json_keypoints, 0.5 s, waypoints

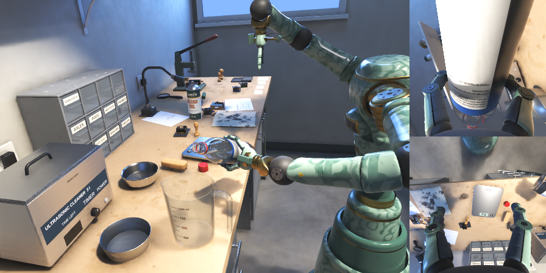R 402 -45 321, 0 0 -100, 0 100 0, 83, tips 0 -50 96, 0 49 97. L 468 292 163, 90 -45 1, 21 39 -89, 57, tips 0 34 97, 0 -34 97. Camera 312 976 519, 26 -88 -41, -96 -25 -7
{"right": {"points": [401.9, -44.4, 441.2, 401.7, -96.3, 321.3, 401.7, 6.9, 321.1], "thumb": [0.0, -49.5, 96.4], "index": [0.0, 49.0, 96.9]}, "left": {"points": [360.3, 345.9, 161.0, 475.7, 307.6, 128.3, 459.6, 277.3, 196.9], "thumb": [0.0, 33.7, 96.5], "index": [0.0, -33.9, 97.2]}}

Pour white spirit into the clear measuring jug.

{"right": {"points": [401.9, -44.7, 441.2, 401.8, -96.4, 321.2, 401.8, 6.8, 321.1]}, "left": {"points": [350.1, 349.6, 162.6, 462.6, 306.8, 133.2, 454.8, 290.4, 192.2], "thumb": [0.0, -2.8, 85.0], "index": [0.0, 18.6, 69.9]}}
